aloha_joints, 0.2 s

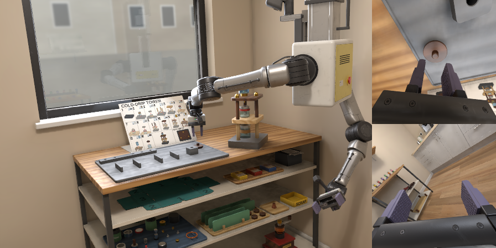R joints -29 -6 -58 58 -60 44 -129, -98 238 682, -7 100 5, 85 8 -52, 94. L joints 81 21 -103 66 89 -72 -7, 630 132 889, 0 -1 -100, 80 60 -1, 33. Torso joints 450. Base. Camera -512 1635 1344, 62 -76 -21, -78 -62 -6
[1.409, 0.358, -1.789, 1.148, 1.556, -1.251, -0.120, 0.35, -0.500, -0.097, -1.006, 1.012, -1.047, 0.768, -2.255, 1.00, 0.450, 0.000, 0.000, 0.000]

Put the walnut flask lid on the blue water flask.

[1.391, 0.353, -1.790, 1.133, 1.543, -1.236, -0.125, 0.35, -0.500, -0.097, -1.005, 1.012, -1.047, 0.769, -2.255, 1.00, 0.450, 0.000, 0.000, 0.000]
